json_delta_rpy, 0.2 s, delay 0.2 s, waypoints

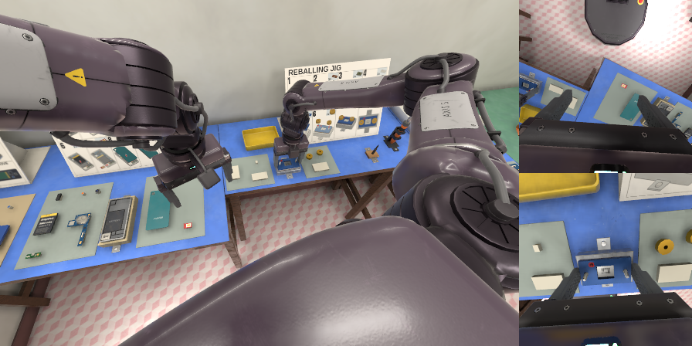R 470 -383 39, -1 0 -100, -35 -94 0, 83. L 372 -53 278, 0 0 -100, 0 100 0, 110. Camera 117 -40 664, 48 -29 -82, -52 -85 0

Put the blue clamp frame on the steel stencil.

{"right": {"position": {"x": -0.5, "y": 0.2, "z": 0.1}, "rotation": {"roll": -0.2, "pitch": -0.1, "yaw": -0.9}, "grip": 0.85}, "left": {"position": {"x": -0.1, "y": 0.2, "z": 0.0}}}
